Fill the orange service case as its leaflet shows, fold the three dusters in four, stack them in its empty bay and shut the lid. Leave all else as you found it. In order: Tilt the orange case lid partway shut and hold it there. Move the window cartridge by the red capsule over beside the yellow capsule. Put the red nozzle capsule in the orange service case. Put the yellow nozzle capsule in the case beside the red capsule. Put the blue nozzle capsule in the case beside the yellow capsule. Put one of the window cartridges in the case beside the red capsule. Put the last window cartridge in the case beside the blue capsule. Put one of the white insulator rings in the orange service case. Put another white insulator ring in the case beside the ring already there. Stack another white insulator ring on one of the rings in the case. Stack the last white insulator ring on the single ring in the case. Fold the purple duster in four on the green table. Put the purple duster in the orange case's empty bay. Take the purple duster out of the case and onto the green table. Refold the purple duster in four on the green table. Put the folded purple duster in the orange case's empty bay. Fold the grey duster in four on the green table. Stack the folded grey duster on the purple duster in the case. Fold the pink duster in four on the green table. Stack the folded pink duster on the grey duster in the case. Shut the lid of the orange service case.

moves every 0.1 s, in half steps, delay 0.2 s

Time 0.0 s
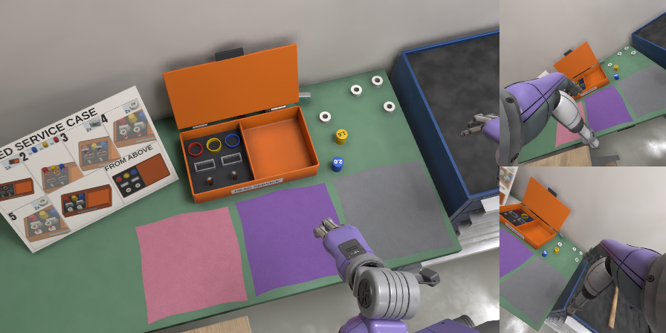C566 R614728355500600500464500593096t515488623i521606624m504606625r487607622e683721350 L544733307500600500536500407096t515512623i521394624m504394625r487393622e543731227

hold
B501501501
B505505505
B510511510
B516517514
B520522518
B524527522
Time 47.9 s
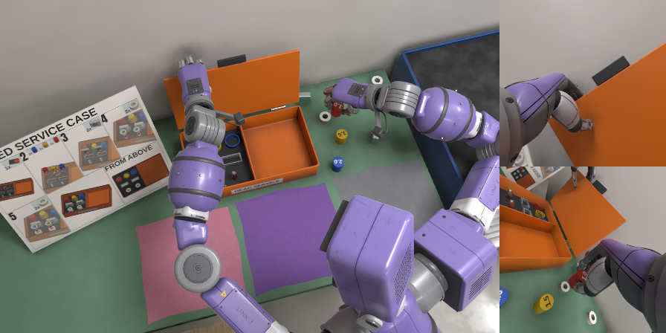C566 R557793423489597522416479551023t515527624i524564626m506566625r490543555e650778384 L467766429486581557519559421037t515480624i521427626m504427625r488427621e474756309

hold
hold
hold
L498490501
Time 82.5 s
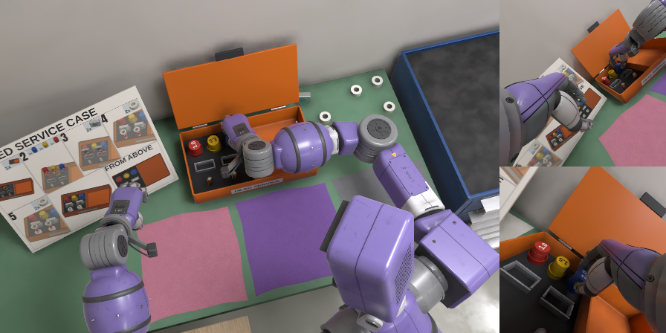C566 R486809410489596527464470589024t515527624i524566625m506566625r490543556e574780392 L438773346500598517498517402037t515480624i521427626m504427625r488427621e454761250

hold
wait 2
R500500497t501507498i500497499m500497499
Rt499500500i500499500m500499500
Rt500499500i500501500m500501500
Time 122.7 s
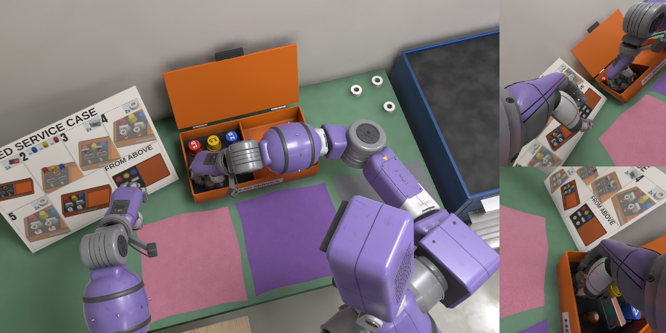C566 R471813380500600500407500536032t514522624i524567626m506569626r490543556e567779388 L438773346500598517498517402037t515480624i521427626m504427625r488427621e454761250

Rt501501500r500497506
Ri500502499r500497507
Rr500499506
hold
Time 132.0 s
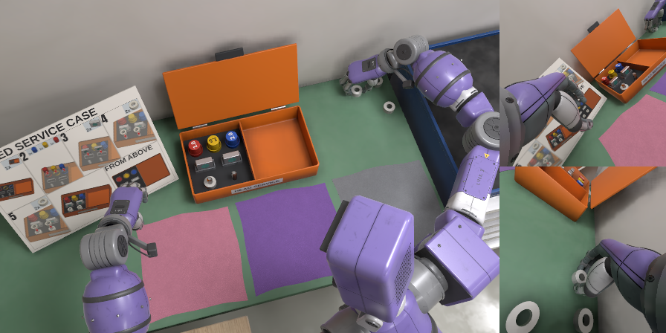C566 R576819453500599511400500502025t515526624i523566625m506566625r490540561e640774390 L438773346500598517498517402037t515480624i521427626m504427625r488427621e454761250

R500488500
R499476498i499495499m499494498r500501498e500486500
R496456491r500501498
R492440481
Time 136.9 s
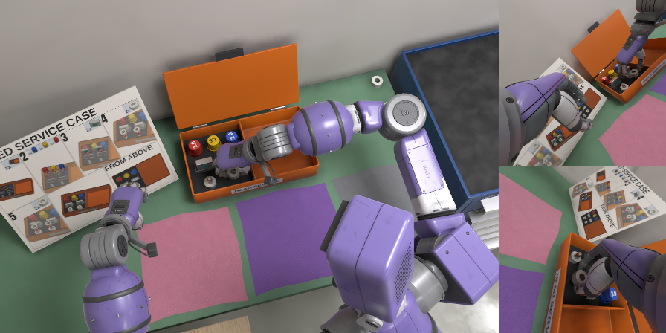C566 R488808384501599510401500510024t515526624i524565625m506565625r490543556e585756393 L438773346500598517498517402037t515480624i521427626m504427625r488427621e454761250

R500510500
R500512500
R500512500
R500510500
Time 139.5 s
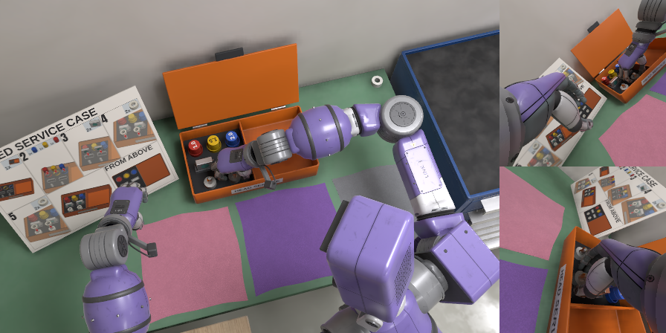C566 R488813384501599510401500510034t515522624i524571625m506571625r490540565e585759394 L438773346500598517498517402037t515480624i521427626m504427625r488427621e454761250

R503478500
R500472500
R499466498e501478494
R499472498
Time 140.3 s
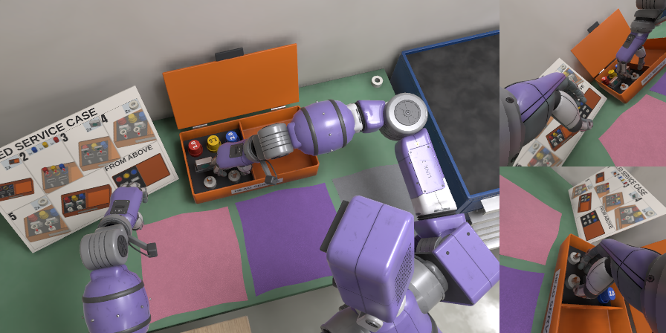C566 R488805384501599510401500510035t515522624i524572625m506571625r490541566e585755393 L438773346500598517498517402037t515480624i521427626m504427625r488427621e454761250

R512468506t500494500i500506500m500507500
R525438514t500493500
R546440526498502501500i500505500
R563466537497504500500e565490508
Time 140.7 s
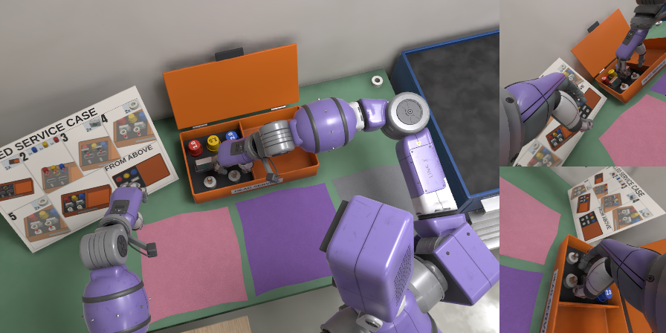C566 R491799385501599510401500510043t515518624i524576625m506576625r490541566e588753393 L438773346500598517498517402037t515480624i521427626m504427625r488427621e454761250

R572482547496504501500
R572488547496504501500
R575494547494506499500
R574496546494506499500
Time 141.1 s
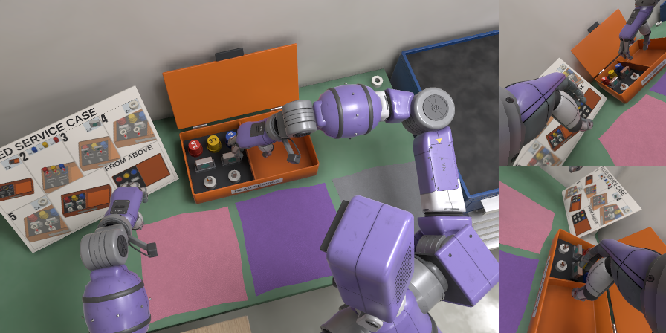C566 R505794394500600508401499513048t515515624i524578625m506578625r490541566e603753395 L438773346500598517498517402037t515480624i521427626m504427625r488427621e454761250

R574498546494504499500e568514499
R574498546496504501500e567512494
R574496546496504501500e567514491
R577496546496506501500
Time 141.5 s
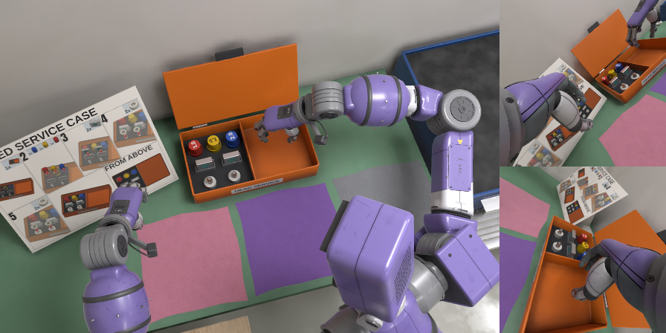C566 R521793403500600504401500517048t515515624i524578625m506578625r490541566e618756394 L438773346500598517498518402037t515480624i521427626m504427625r488427621e454761250

R576496545
R575500540497504500500
R578502541496506498500
R577502539497506500500
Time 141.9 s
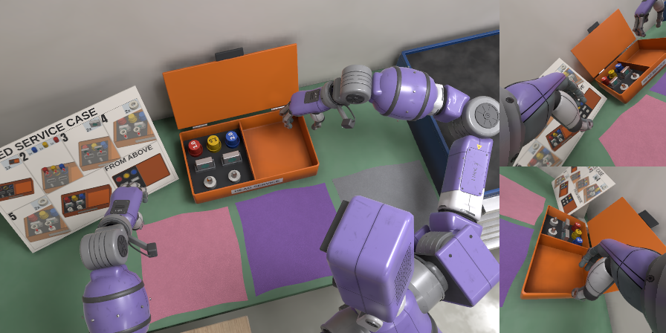C566 R539792413500600501402499521048t515515624i524578625m506578625r490541566e631761392 L438773346500598518498518402037t515480624i521427626m504427625r488427621e454761250

R580502537
R580504534499504498500
R580506534499506498500e550514474
R579506532
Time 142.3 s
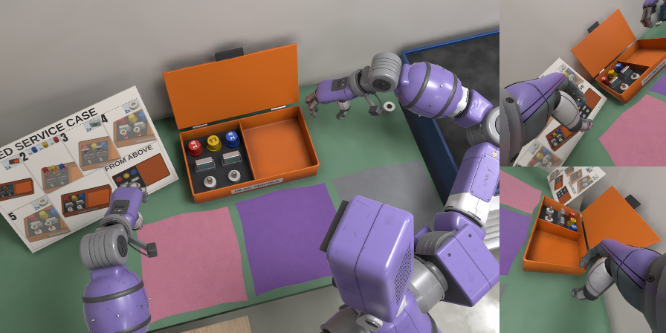C566 R554793420500600500403500523048t515515624i524578625m506578625r490541566e643765388 L438773346500598517498518402037t515480624i521427626m504427625r488427621e454761250

R582506533500504500500
R581508531500504500500
R581508531499506498500
R581508531499506498500
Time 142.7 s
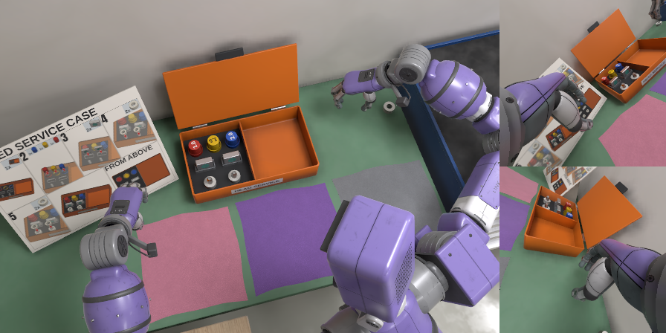C566 R571794427499600500404499527048t515515624i524578625m506578625r490541566e652769382 L438773346500598517498517402037t515480624i521427626m504427625r488427621e454761250

R579512532
R576520532502504499500
R570536529
R556552527500502500500
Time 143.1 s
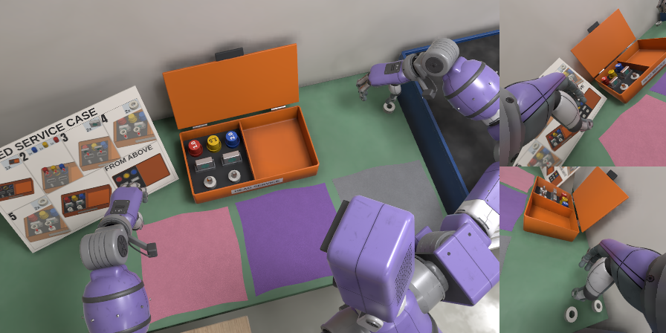C566 R588797433500600500405500530048t515515624i524578625m506578625r490541566e658772377 L438773346500598517498517402037t515480624i521427626m504427625r488427621e454761250

R542568524
R529572521
R516546513
hold
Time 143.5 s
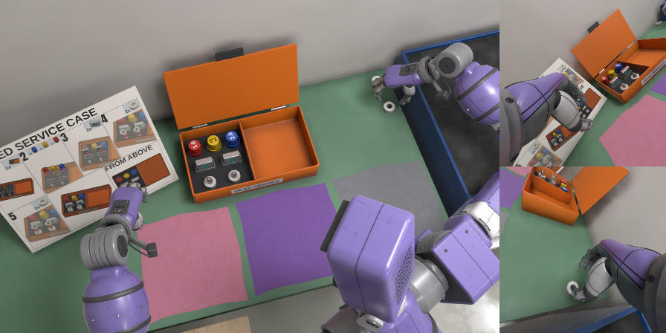C566 R597810438500600500405500531048t515515624i524578625m506578625r490541566e661775374 L438773346500598517498517402037t515480624i521427626m504427625r488427621e454761250

hold
hold
hold
R500510500
R500520500
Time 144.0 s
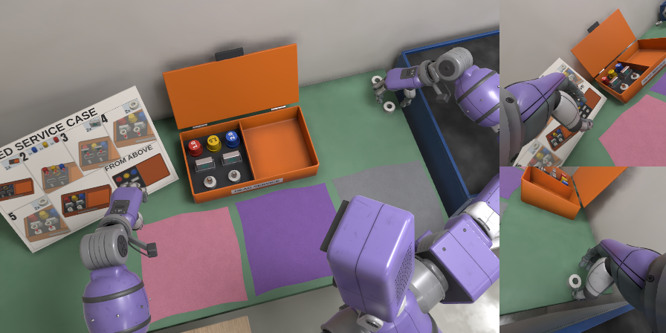C566 R598812439500600500405500531048t515515624i524578625m506578625r490541566e662775373 L438773346500598517498517402037t515480624i521427626m504427625r488427621e454761250

R502524499
R502524499
R499524498
R499522498
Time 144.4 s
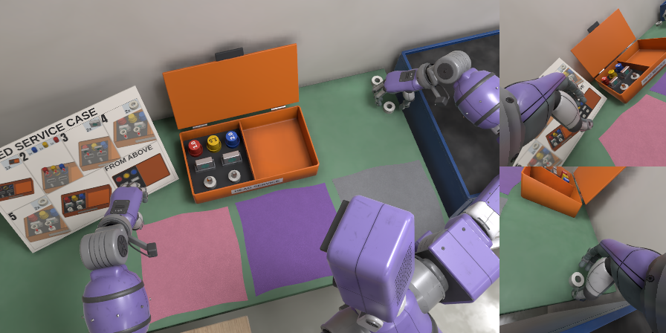C566 R598816439500600500405500531048t515515624i524578625m506578625r490541566e662775373 L438773346500598517498517402037t515480624i521427626m504427625r488427621e454761250

R500514500
hold
hold
hold
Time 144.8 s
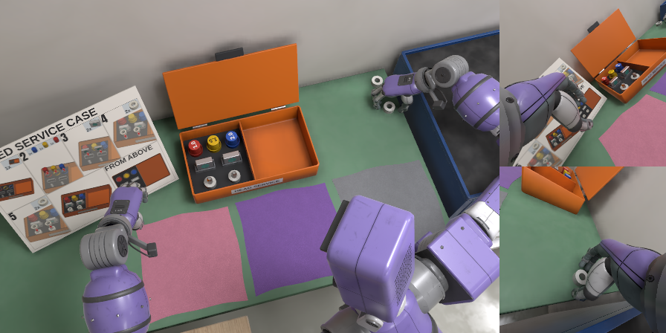C566 R598820439500600500405500531048t515515624i524578625m506578625r490541566e662776373 L438773346500598517498517402037t515480624i521427626m504427625r488427621e454761250

Rt500506500i500495500m500496500
hold
Rm500496500
Rt500504500i500496500m500496500
Rt500504500i500496500m500496500
Rt500504500i500496500m500496500
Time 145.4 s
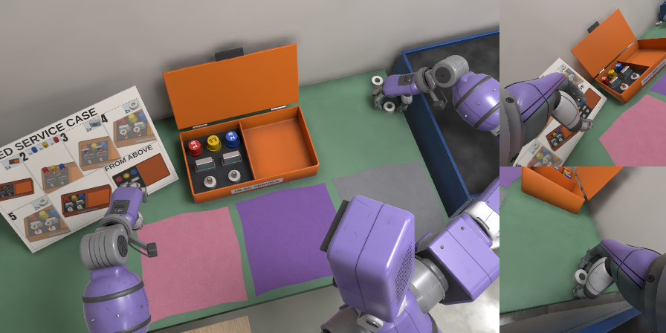C566 R598820439500600500405500531038t515521624i524573625m506574625r490541566e662776373 L438773346500598517498517402037t515480624i521427626m504427625r488427621e454761250

Rt500504500i500496500m500496500
Rt500504500i500496500m500496500
Rt500504500i500496500m500496500
Rt500501500i500501500m500501500
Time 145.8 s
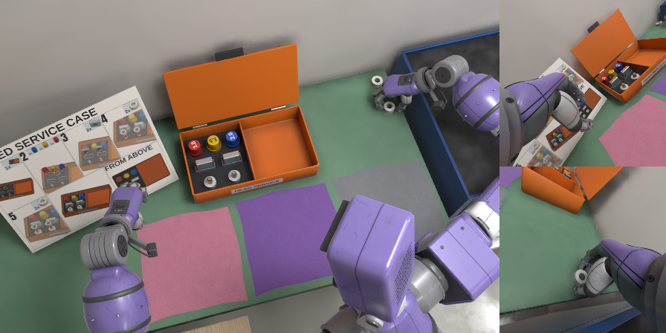C566 R598820439500600500405500531029t515525624i524568625m506569625r490541566e662776373 L438773346500598517498517402037t515480624i521427626m504427625r488427621e454761250

Rt500506499i500499500m500499500r500500499
Rt501511497i499496499m500496499r500500497
Rt501514496i499493498m500493498
Rr500500497
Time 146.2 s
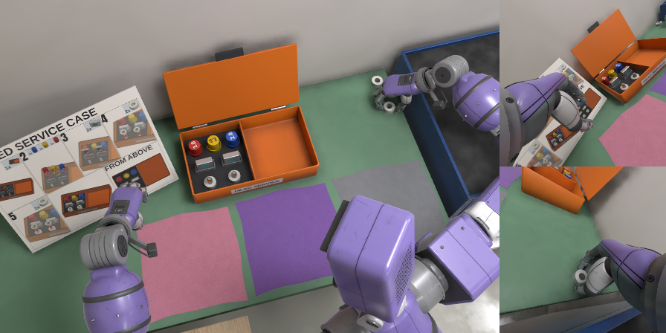C566 R598820439500600500405500531025t515527624i524567625m506568625r490541564e662776373 L438773346500598517498517402037t515480624i521427626m504427625r488427621e454761250

Rt501513496i499492498m500492497r500500497
Rt501513497
Rr500500497
hold
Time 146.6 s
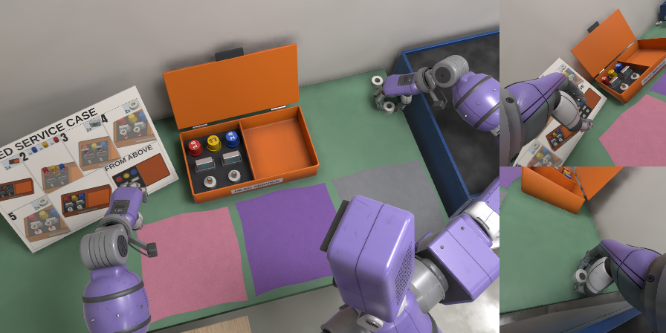C566 R598820439500600500405500531025t515528624i524567625m506568625r490541561e662776373 L438773346500598517498517402037t515480624i521427626m504427625r488427621e454761250

Rm500493498r500501497
R500494500
R500482500
R496464498t501514496r500501498
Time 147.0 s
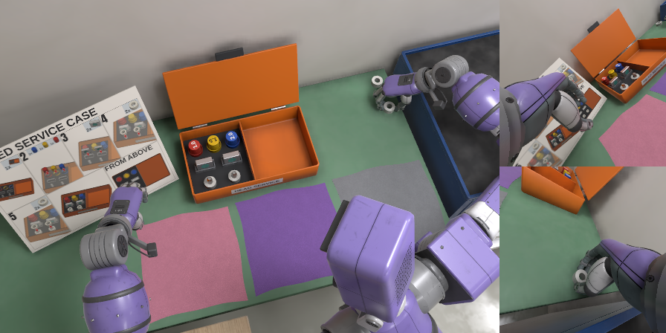C566 R598819439500600500405500531025t515527624i524566625m506567625r490541558e662776373 L438773346500598517498517402037t515480624i521427626m504427625r488427621e454761250

R489446491
R484434487
R481428487
R474436484
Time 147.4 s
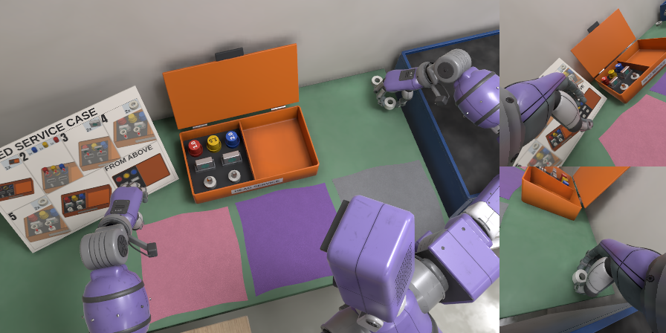C566 R596809437500600500405500531025t515527624i524566625m507567625r490542556e662775373 L438773346500598517498517402037t515480624i521427626m504427625r488427621e454761250

R459450477
R446464472
R440476471500502500500
R435484470
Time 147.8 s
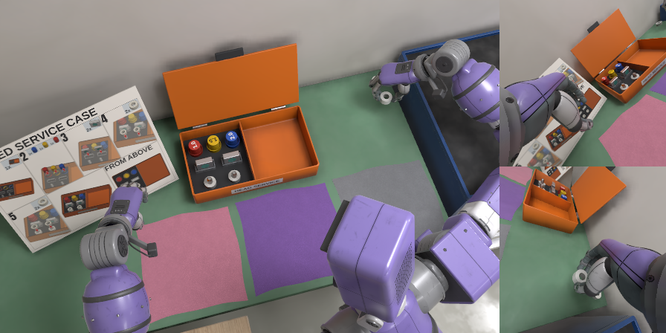C566 R588798433500600500405500531025t515527624i524566625m507567625r490542556e659773376 L438773346500598517498517402037t515480624i521427626m504427625r488427621e454761250

R435490470
R431494468
R433496467
R433498467500502500500e472484520 Le502500499
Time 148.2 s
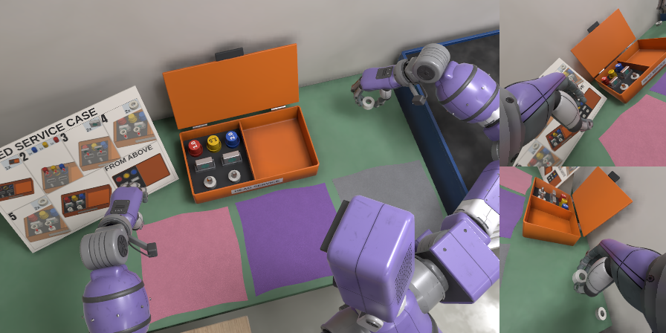C566 R574795426500600500405500532025t515527624i524566625m507567625r490542556e654771380 L438773346500598517498517402037t515480624i521427626m504427625r488427621e454761250

R434498469
R432498470
R432500470
R432500470
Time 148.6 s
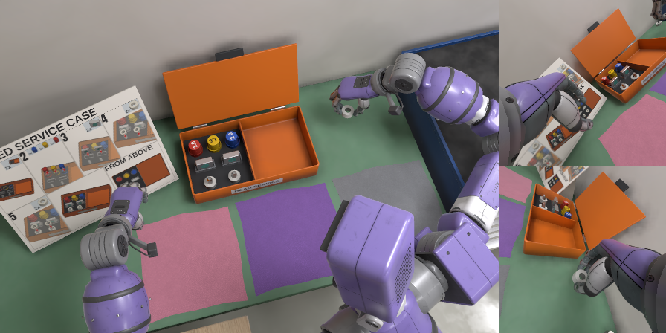C566 R560795420500600500405500533025t515527624i524566625m507567625r490542556e648768385 L438773346500598517498517402037t515480624i521427626m504427625r488427621e454761250

R434500469498502501500
R434500469
R433500467
R434500469e449482519
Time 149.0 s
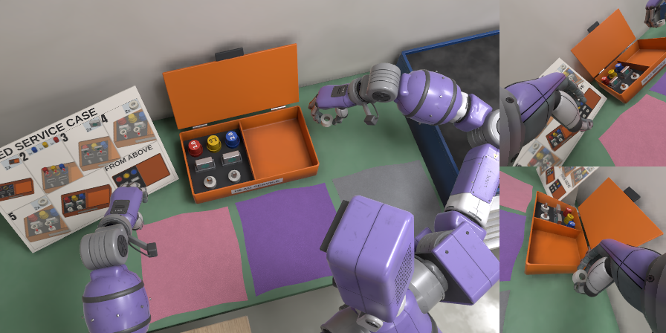C566 R546795413500600500406500533025t515527624i524566625m507567625r490542556e639766390 L438773346500598517498517402037t515480624i521427626m504427625r488427621e454761250

R434500469t502514497r500501500e450478516
R434500469501502502500
R432500470
R433502471
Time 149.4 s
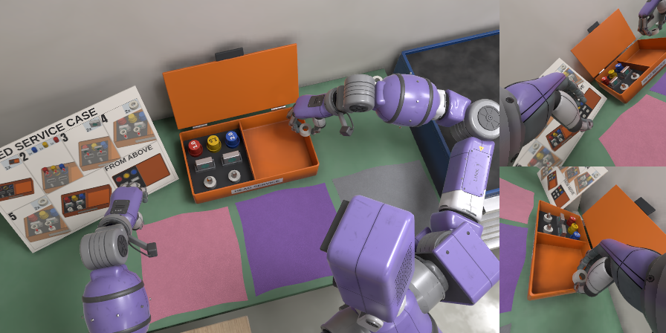C566 R531795407500600500406500534025t515527624i524566625m507567625r490543556e628762393 L438773346500598517498517402037t515480624i521427626m504427625r488427621e454760249

R434500469
R433500467500502500500
R434500469
R435502470e434484500
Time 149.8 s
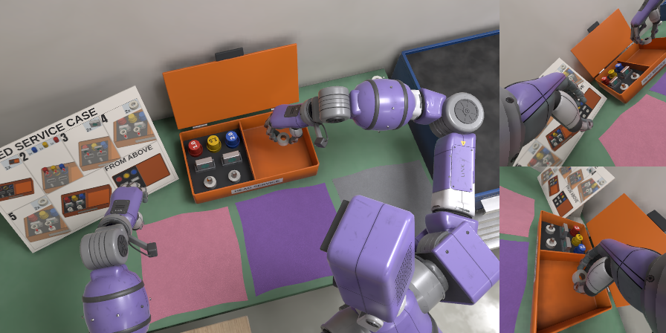C566 R517795400500600500406500535025t515527624i524566625m507567625r490543556e614760396 L438773346500598517498517402037t515480624i521427626m504427625r488427621e454760249

R432502470e434484497
R431502468e432484494
R434500469e431490492
R434502469e431492490
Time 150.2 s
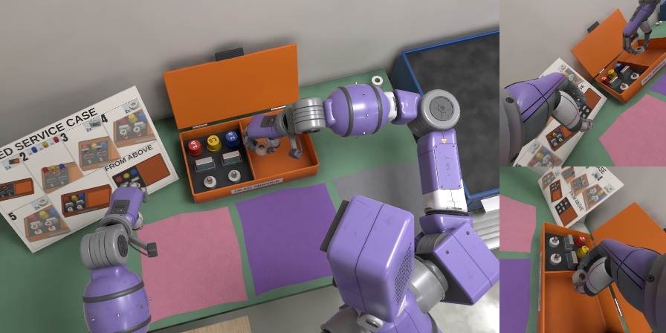C566 R503795394500600500406500535025t515527624i524566625m507567625r490543556e600757396 L438773346500598517498517402037t515480624i521427626m504427625r488427621e454761250

R434504469500502500500
R432506470
R432506470
R435510470501500502500
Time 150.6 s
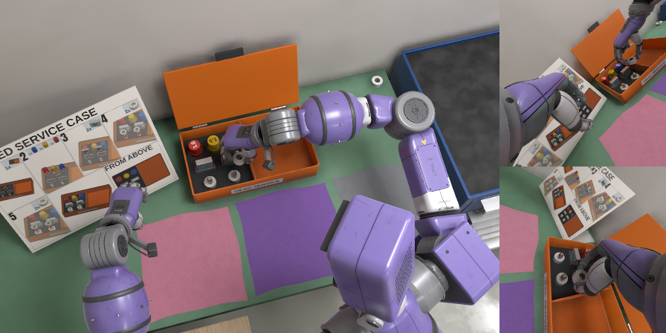C566 R489796387501600499407501536025t515527624i524566625m507567625r490543556e585756393 L438773346500598517498517402037t515480624i521427626m504427625r488427621e454760249

R435512470
R443524474
R457542481e460514484
R476542490
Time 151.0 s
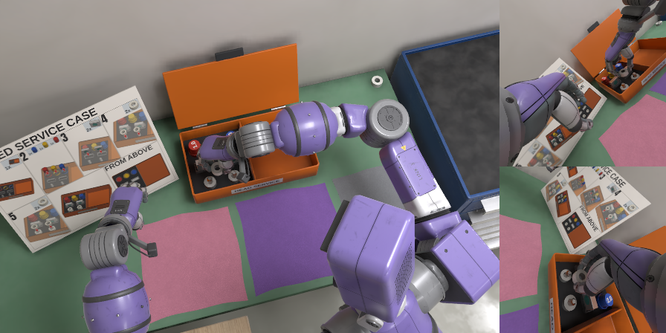C566 R474800381500600500407500536025t515527624i524566625m507567625r490543556e572757388 L438773346500598517498517402037t515480624i521427626m504427625r488427621e454760249

R490522497
hold
hold
hold
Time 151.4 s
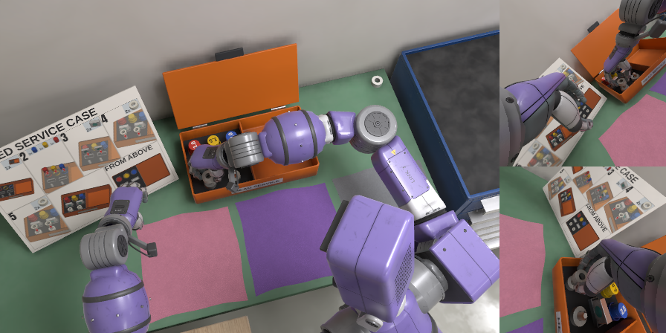C566 R472805380500600500407500536025t515527624i524566625m507567625r490543556e569759387 L438773346500598517498517402037t515480624i521427626m504427625r488427621e454761250

hold
R502502499
R502506499
R500508500
R500510500
R500510500
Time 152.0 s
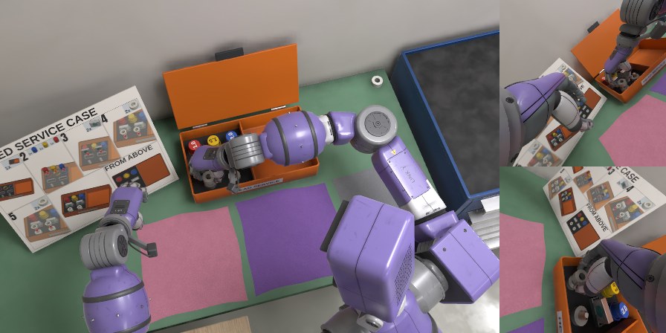C566 R472806380500600500407500536025t515527624i524566625m507567625r490543556e569760388 L438773346500598517498517402037t515480624i521427626m504427625r488427621e454761250

R500510500
R500510500
R500510500
R500510500
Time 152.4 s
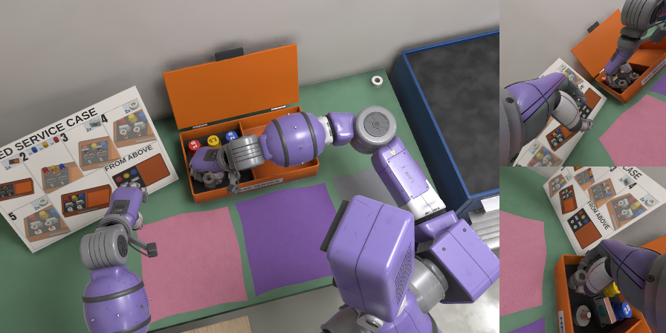C566 R472808380500600500407500536025t515527624i524566625m507567625r490543556e569761388 L438773346500598517498517402037t515480624i521427626m504427625r488427621e454761250

R500510500
R500508500
R500506500
hold
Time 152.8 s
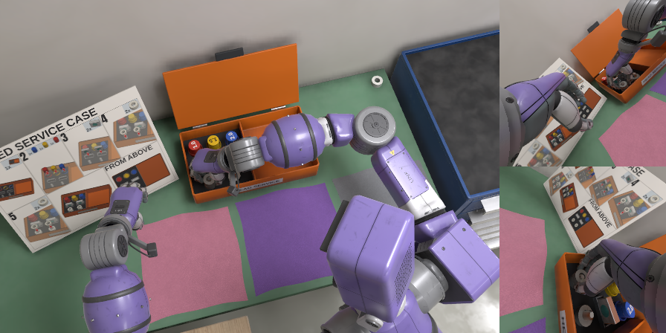C566 R472810380500600500407500536025t515527624i524566625m507567625r490543556e569762388 L438773346500598517498517402037t515480624i521427626m504427625r488427621e454761250

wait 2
Rt501507499i500497500m500496499
Rt500499500i500499500m500499500
Ri500501500m500501500
Rt500499500i500502500m500502500
Rt500499500i500503500m500503500
Rt500498500i500503500m500503500
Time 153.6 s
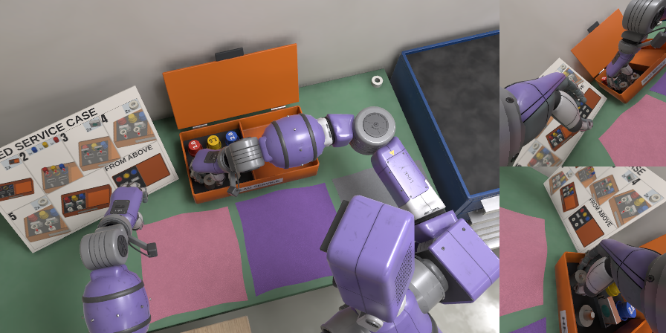C566 R472810380500600500407500536028t515525625i524568625m507569625r490543556e569762388 L438773346500598517498517402037t515480624i521427626m504427625r488427621e454761250

Rt500497500
Rr500498504
Rr500497506
Ri500501500r500497507
Rr500499506
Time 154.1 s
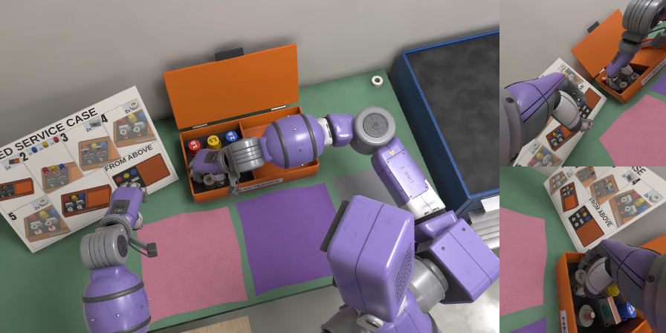C566 R472810380500600500407500536034t515522625i524571625m507572625r490541559e569762388 L438773346500598517498517402037t515480624i521427626m504427625r488427621e454761250

hold
hold
R500494500r500500501
R502488499r500500501
